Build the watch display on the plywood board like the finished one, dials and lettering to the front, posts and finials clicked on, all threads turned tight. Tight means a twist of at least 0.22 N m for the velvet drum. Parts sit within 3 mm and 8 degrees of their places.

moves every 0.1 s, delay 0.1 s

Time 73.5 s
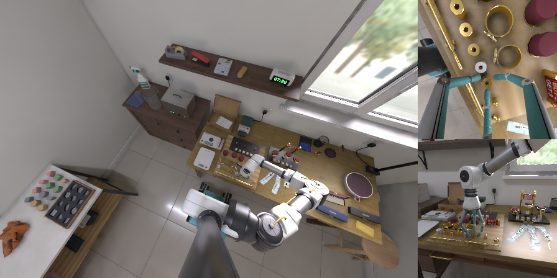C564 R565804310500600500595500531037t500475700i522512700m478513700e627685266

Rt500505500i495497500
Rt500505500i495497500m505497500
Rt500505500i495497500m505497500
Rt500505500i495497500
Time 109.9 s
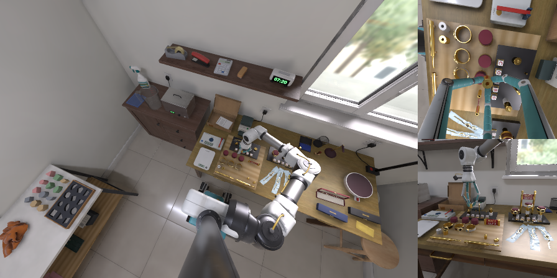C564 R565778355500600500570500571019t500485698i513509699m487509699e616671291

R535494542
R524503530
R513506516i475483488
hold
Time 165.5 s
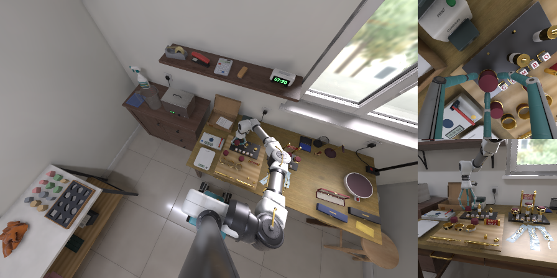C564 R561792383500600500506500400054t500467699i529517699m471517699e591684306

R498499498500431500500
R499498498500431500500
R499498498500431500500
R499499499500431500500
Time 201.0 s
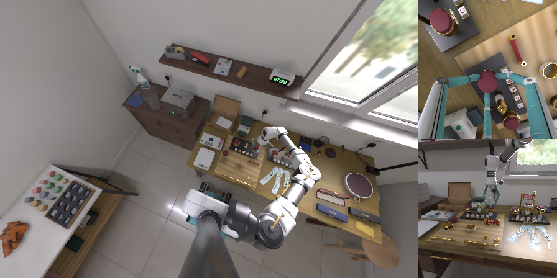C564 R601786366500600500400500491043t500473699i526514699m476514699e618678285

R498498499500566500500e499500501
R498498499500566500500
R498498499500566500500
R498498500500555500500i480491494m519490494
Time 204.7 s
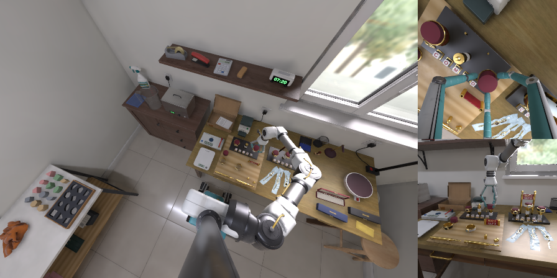C564 R601786366500600500600500491055t500466699i529517699m471517699e618677286

R499498499500432500500
R499498499500435500500
R499499499500454500500
R499499499500475500500
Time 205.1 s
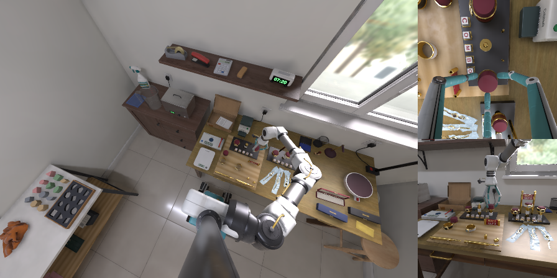C564 R601786366500600500576500564055t500466699i529517699m471517699e618676286

hold
hold
hold
hold
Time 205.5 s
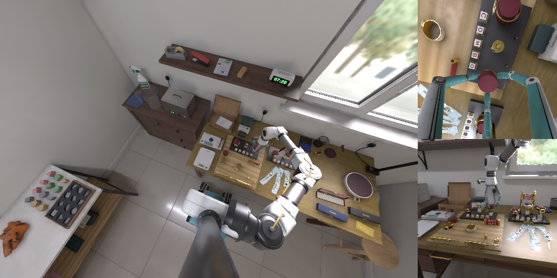C564 R601786366500600500561500580055t500466699i529517699m471517699e618677285

Rt500505500i496498500m504498500
hold
R499498500500502499500i496498500m504498500
R499498500500506499500t500504500i500499500m504498500
R498498499500525500500t500505500m504498500e500498501
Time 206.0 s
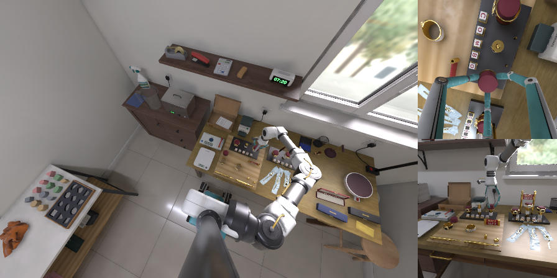C564 R601786366500600500562500579047t500471699i527515700m474515699e618677286

R498499499501545500500t500501500i498500500m500499500
R498499500501560500500t500505498i489496497m507495498
R498499500500567500500t500511497i482491495m514490496
R498499500500569500500t500516496i479489494m519488494
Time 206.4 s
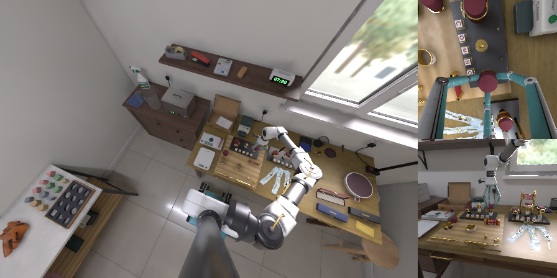C564 R601785366500600500592500539045t500472699i526514699m475515699e619676286

R498498499500569500500t500515496
R498498499500569500500
R499498499500569500500
R499498500500569500500
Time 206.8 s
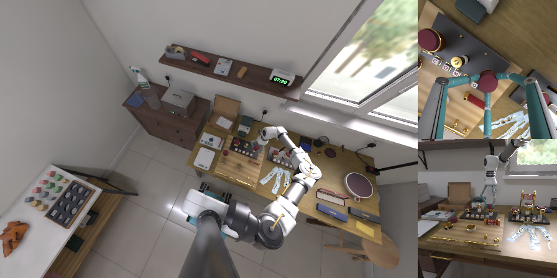C564 R601786366500600500592500460043t500473699i526514699m476514699e618676286

R499498499500569500500
R499498499500569500500
R499498499500569500500
R499498499500570500500e499499502
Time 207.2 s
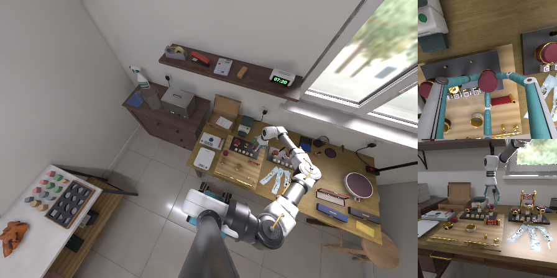C564 R601786366500600500535500406043t500473699i526514699m476514699e618677285

R499498499500570500500
R499498499500569499500i480491494
R499498499500569499500
R499498499500569500500
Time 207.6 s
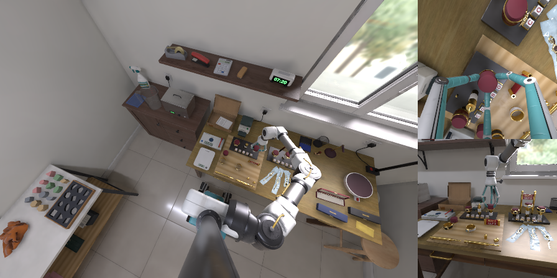C564 R601786366500600500456500410043t500473699i525514699m476514699e618677285

R499498499501569500500
R499498499501569500500
R499498499500569500500
R499498499500570500500
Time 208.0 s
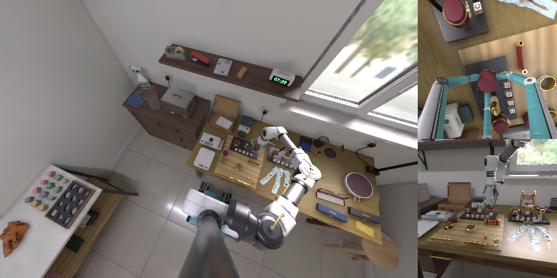C564 R601786366500600501405500470043t500473699i525514699m476514699e618677285

R499498499500570500500
R498497499500569500500
R498497499500569500500
R498497499500569500500
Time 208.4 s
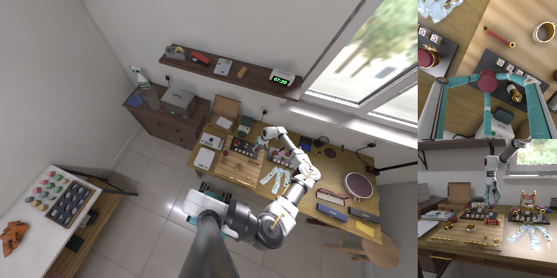C564 R602786366500600500413500549043t500473699i525514699m476514699e618678285

R498497499500566500500
R499497499500547500500m519490493
hold
hold
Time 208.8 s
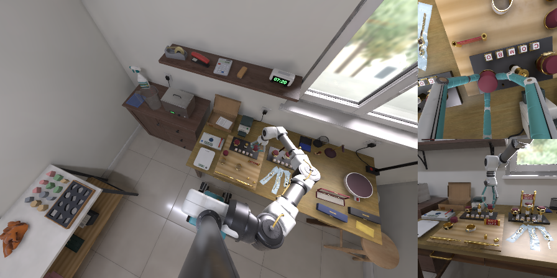C564 R601786366500600500462500593043t500473699i525514699m476514699e618679284

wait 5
R498496500
hold
hold
Rt500507499i490495498m510495498
Rt500501500i500500501m500500501
R498496500500499500500t500499500i501501500m499501500
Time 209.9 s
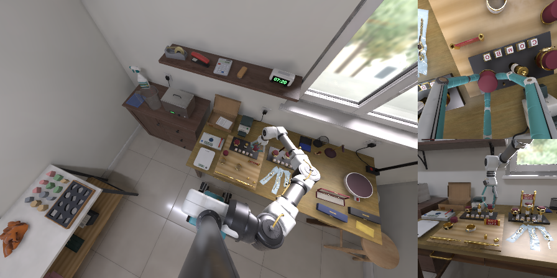C564 R601786366500600500466500594044t500473699i526514699m476514699e618679284

R498496499500494500500t500499499i501501499m499501499
R499497500500476500500t500499499i501501499m499501499
R499498499500456499500t500498500i502501500m498501500e500497502
R499499499500442499500t500498500m498501500
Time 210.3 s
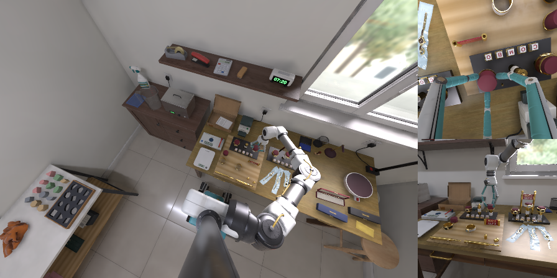C564 R601785366500600500452500588049t500470699i527515699m474516699e618679285

R498499500500436500500
R499499499500435500500t500498500i501501500
R499499499500434500500m499501500
R499499499500434500500
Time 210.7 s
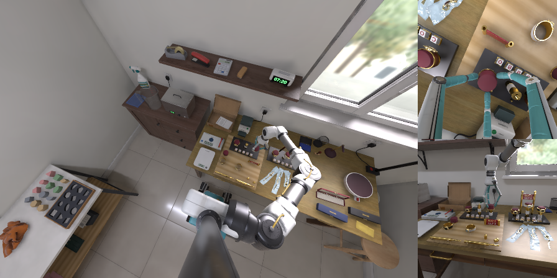C564 R601785366500600500406500533053t500468699i529516699m472516699e618678285

R498499499500434499500t500499501
R498499500500434499500m499500501
R498499499500434500500
R498499499500434500500
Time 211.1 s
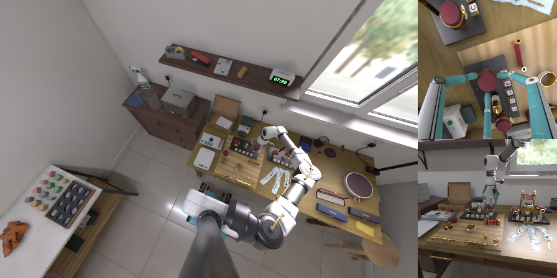C564 R601785366500600500410500457055t500466700i529517699m471517699e618677285

R498499499500434500500
R498499499500434500500e499498502
R498498499500434500500
R499498499500434500500
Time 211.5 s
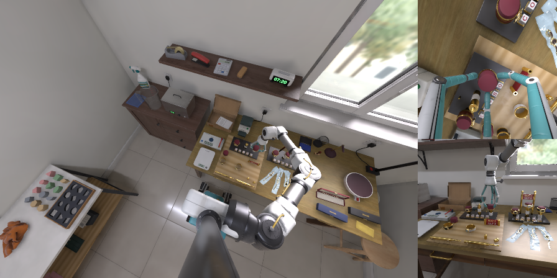C564 R601785366500600500465500406055t500466700i529517699m471517700e618677285

R499498499501434500500
R499498499501434499500
R499498499500434499500
R499499499500434499500
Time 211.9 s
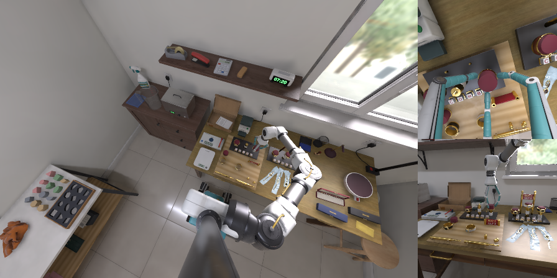C564 R601785366500600500541500409055t500466700i529517699m471517700e618677285

R499499499500434500500
R499499499500434500500
R499498499500435500500
R499498499500435500500
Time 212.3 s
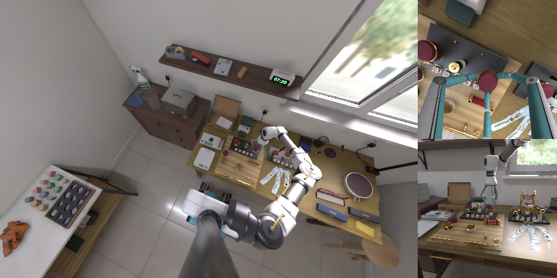C564 R601785366500600500593500463055t500466700i529517699m471517700e618676285

R499498499500434500500
R499499499500434500500
R499499499500437499500e499498502
R499499499500456499500
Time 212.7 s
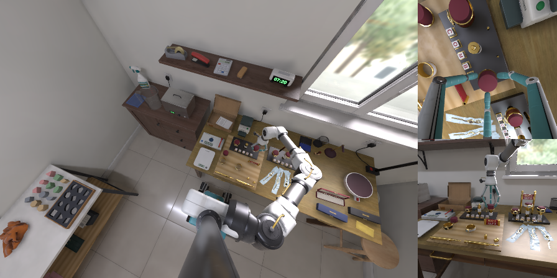C564 R601785366500600500593500538055t500466700i529517699m471517700e619676285

R499498500500476500500
hold
hold
hold
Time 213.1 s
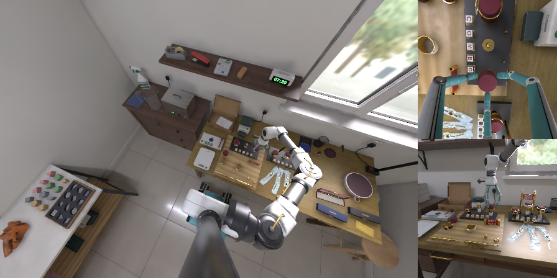C564 R602785366500600500577500564055t500466700i529517699m471517700e619676286

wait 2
R498499499
R498500499
hold
R499500499
R499499499
hold
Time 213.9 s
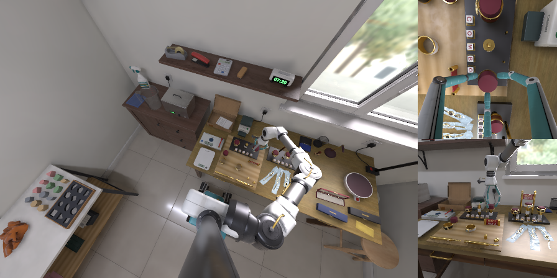C564 R601786366500600500577500564055t500466700i529517699m471517700e618676286

hold
Rt500506500i496498500m505497500
hold
R499498499500501499500t500506500i496498500m505497500
R499498499500502499500t500506500i500501500m505497500
R499499499500512500500t500506498i493496498m507496498
